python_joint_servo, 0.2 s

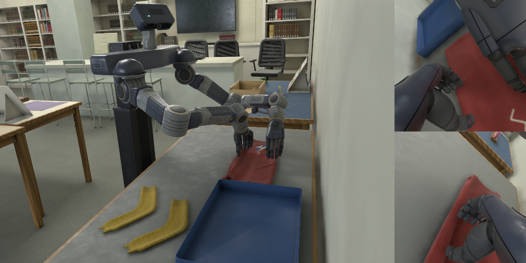R joints 16 75 -95 78 103 -54 -48, 437 73 49, 0 0 -100, -18 98 0, 56, tips 15 11 124, 21 82 125, 4 82 125, -13 83 122, -28 84 110. L joints 26 57 -55 61 76 -79 -59, 572 99 49, 0 0 -100, -18 98 0, 56, tips 15 -11 124, 21 -82 125, 4 -83 126, -13 -83 122, -28 -84 110. Torso joints 550. Base. Camera 934 -1154 599, -48 82 -32, 87 49 -5
right.servo_j([0.286, 1.310, -1.664, 1.363, 1.795, -0.939, -0.830])
right.gripper.move(0.056)
right.move_thumb(0.015, 0.011, 0.124)
right.move_index(0.021, 0.082, 0.125)
right.move_middle(0.004, 0.082, 0.125)
right.move_ring(-0.013, 0.083, 0.122)
right.move_little(-0.028, 0.084, 0.110)
left.servo_j([0.449, 0.992, -0.962, 1.067, 1.321, -1.383, -1.032])
left.gripper.move(0.056)
left.move_thumb(0.015, -0.011, 0.124)
left.move_index(0.021, -0.082, 0.125)
left.move_middle(0.004, -0.083, 0.126)
left.move_ring(-0.013, -0.083, 0.122)
left.move_little(-0.028, -0.084, 0.110)
torso.move(0.550)
base.move(0.000, 0.000, 0.000)

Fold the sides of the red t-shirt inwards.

right.servo_j([0.288, 1.289, -1.673, 1.359, 1.781, -0.927, -0.838])
right.move_index(0.021, 0.083, 0.125)
right.move_ring(-0.012, 0.083, 0.122)
right.move_little(-0.028, 0.085, 0.110)
left.servo_j([0.443, 0.978, -0.964, 1.051, 1.314, -1.366, -1.050])
left.move_middle(0.004, -0.083, 0.125)
